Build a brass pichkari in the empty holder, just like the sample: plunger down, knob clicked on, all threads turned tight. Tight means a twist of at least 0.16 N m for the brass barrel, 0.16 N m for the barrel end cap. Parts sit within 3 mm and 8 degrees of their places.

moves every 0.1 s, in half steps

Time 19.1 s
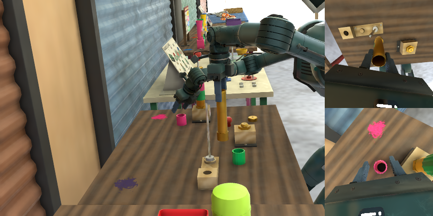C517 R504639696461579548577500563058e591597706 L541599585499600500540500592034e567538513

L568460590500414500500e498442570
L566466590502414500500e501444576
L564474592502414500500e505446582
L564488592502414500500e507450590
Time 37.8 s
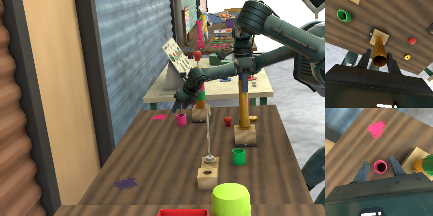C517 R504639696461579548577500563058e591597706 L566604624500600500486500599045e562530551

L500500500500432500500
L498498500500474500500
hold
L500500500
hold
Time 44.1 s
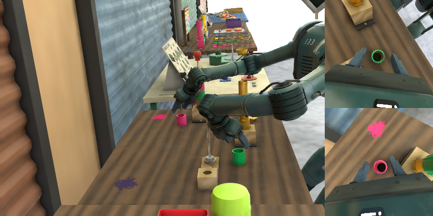C517 R504639696461579548577500563058e591597706 L552640578547579539564500423071e570579497

L502516502e496498504
L504534502500502500500
L504544500
L502546500500502500484
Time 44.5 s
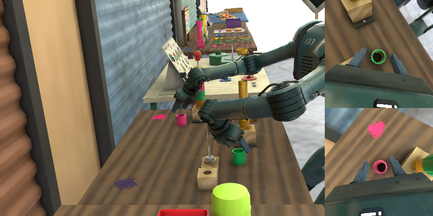C517 R504639696461579548577500563058e591597706 L553646578548579539563500423071e569580499

L500536500
L500524500
L500512500
hold
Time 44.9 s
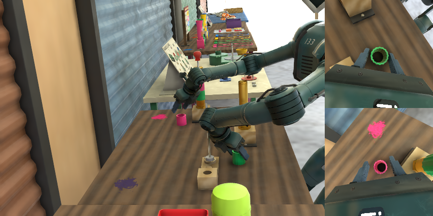C517 R504639696461579548577500563058e591597706 L553651578548579539563500422055e569583500

hold
L500500500500500500479
hold
hold
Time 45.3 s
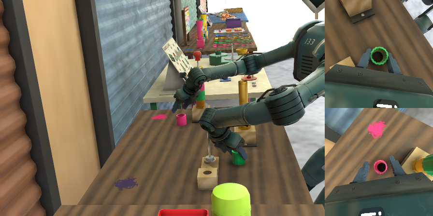C517 R504639696461579548577500563058e591597706 L553651578548579539563500422044e569583500

hold
hold
hold
L502476500500498500500
L504452504500496500500
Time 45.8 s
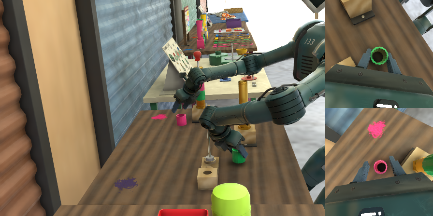C517 R504639696461579548577500563058e591597706 L553648578547579539564500423043e569582499

L513428515500488500500
L524414525500480500500
L530400532500474500500e517458477
L532396534502470500500e519454477
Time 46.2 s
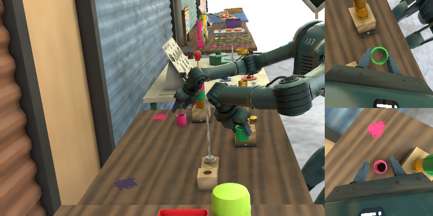C517 R504639696461579548577500563058e591597706 L558629584540579546575500434043e572575494

L534396536502468500500
L534396536502468498500
L534396536500470498500
L532396538500470498500
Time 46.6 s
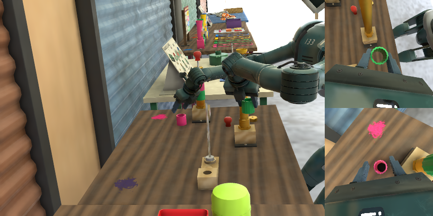C517 R504639696461579548577500563058e591597706 L565606592528579554588500453043e575567491

L531398544500468500500
L525406557502466500500e485446523
L513424577502464500500e469438546
L500446596502464498500e456434571
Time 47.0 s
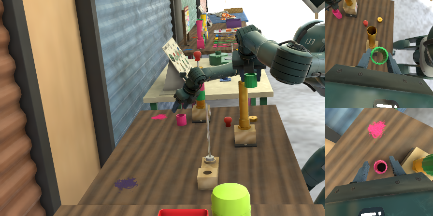C517 R504639696461579548577500563058e591597706 L569588606514579560597501477043e572555497

L490466607502466498500e451440587
L486482603502470500500
L486502573502480502500
L490516539502490500500
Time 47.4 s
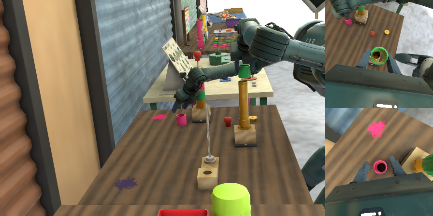C517 R504639696461579548577500563058e591597706 L567586624503579561600501494043e563544514

L495516514502494500500
L496510506
hold
hold
hold
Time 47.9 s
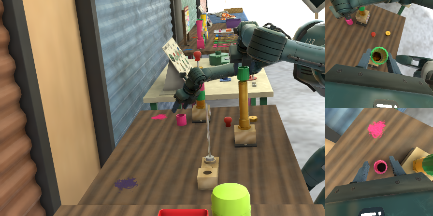C517 R504639696461579548577500563058e591597706 L566587625502578562600500496043e562544516

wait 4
L498504502
L498508504
L498510502
L498508500
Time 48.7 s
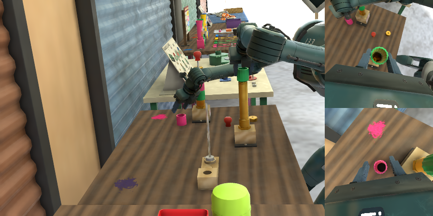C517 R504639696461579548577500563058e591597706 L566589626502579562600500496043e562545517

L500510500
L500512500
L500510500
hold
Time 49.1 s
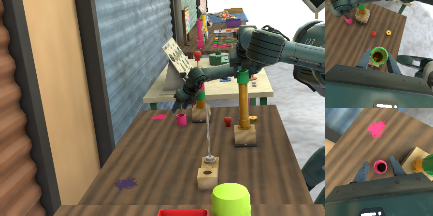C517 R504639696461579548577500563058e591597706 L566591626502578562600500496043e561546517

hold
hold
L500526500
L500556500
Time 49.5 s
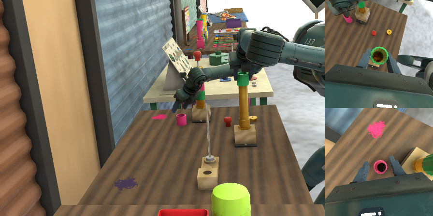C517 R504639696461579548577500563058e591597706 L566595626502579562600500496043e561547517

L500576500e490526507
L498586500e489528509
L500590500
L500588500
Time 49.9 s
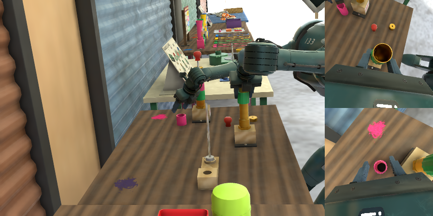C517 R504639696461579548577500563058e591597706 L566613626502578562600500496043e558554518

L498582500
L498570500
L498550500
L498528500
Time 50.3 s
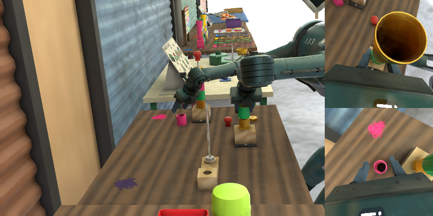C517 R504639696461579548577500563058e591597706 L566627626502579562600500496043e556562520

L498512500
L498504500
hold
hold
L498502500500500500515
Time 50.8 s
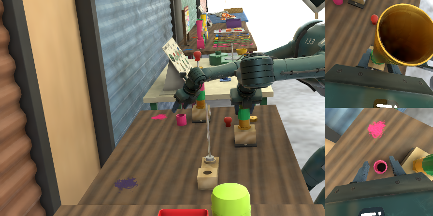C517 R504639696461579548577500563058e591597706 L566627626502579562600500496044e556563520

hold
hold
hold
hold
hold
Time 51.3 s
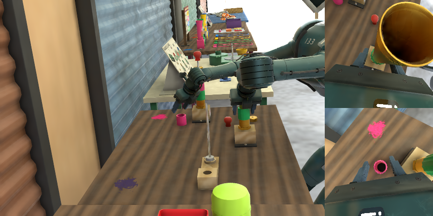C517 R504639696461579548577500563058e591597706 L566627626502579562600500496058e556563520

R504516496 L501482486e509480485
R505532490 L498460468498500500500
R506542492 L487446453494500500500
R502542496500500500496e502506494 L472442442486500501493
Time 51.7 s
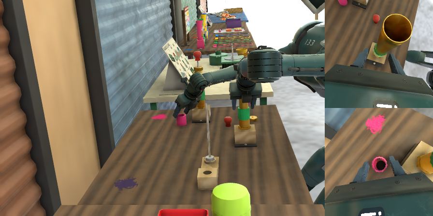C517 R505646695461579548577500563058e591600705 L564619618502580559600501496058e560558514

R500536500e502500498 L450446435476500501500
R500524500500500500476 L430448428466500500489
R500514500 L421452425460500500500
L419450425458500501487
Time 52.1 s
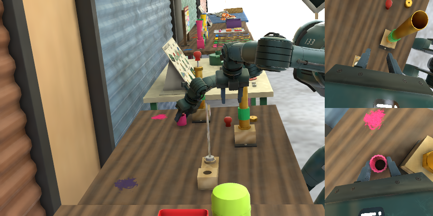C517 R505650695461579548577500563043e591600705 L549608603501592538600501496043e564550508

L417450425458500501500
L417450425460500500495
L419450427460498500500
L426456432462498502500
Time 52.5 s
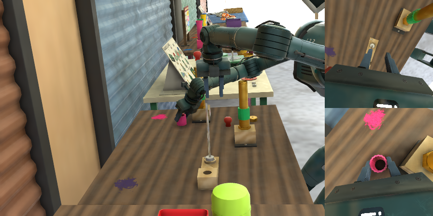C517 R505650695461579548577500563043e591600705 L532597587501599511600500497037e565543513

L447482451472500502500
L470510474484500501500e495494514
L485516489e496496508
L494508496
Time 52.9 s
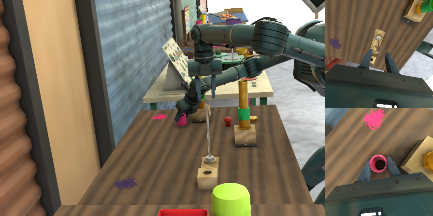C517 R505650695461579548577500563043e591600704 L526597582500600501600500496037e564540516

L496504498
L498504498498500500500
hold
L500500502
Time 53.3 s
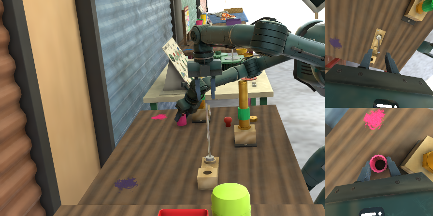C517 R505650695461579548577500563043e591600704 L526598582500600500600500496037e563540516

hold
hold
hold
R502480498500496500500
R508454492500490500500
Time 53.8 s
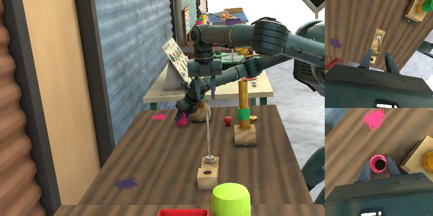C517 R505649694461579547577500564043e591600705 L526598582500600500600500496037e563540516

R520432471500466502500
R537424448500442500500
R550420431500426500500
R556418425500420500500
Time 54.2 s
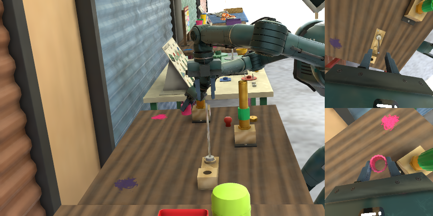C517 R512633684446578530548500588043e599594716 L526598582500600500600500496037e563540516

R557418422500418500500
R557416420500418498500
R561418420500416498500
R563416420500416500500
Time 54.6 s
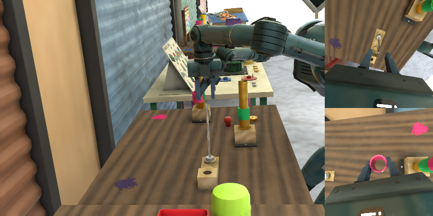C517 R524616667439579494489499599043e607586725 L526598582500600500600500496037e563540516

R563416422500416500500
R565416422500416498500
R567418422500416498500
R571420422498416500500
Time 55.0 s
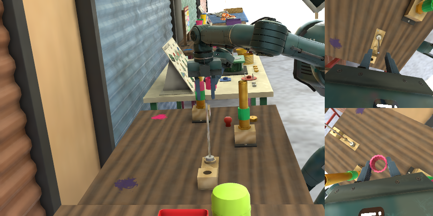C517 R538598651454579460434499575043e608579727 L526598582500600500600500496037e563540516

R577428419498414500500
R583438417500414500500
R585456415500416498500
R583476417500422498500e443494453
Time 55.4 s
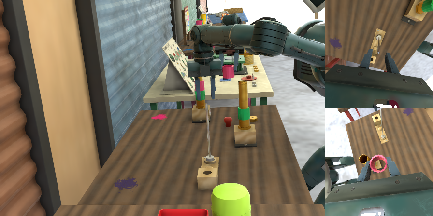C517 R555585633486579441403499523043e599577721 L526598582500600500600500496037e563540516

R561498440498446498500e462502466
R534514468498470500500
R515514489498486500500
R506508496
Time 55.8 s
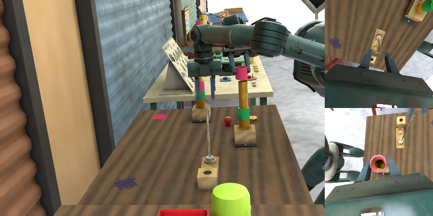C517 R564586624503579438400500495043e594578716 L526598582500600500600500496037e564541516

hold
hold
R500500500
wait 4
R502502496
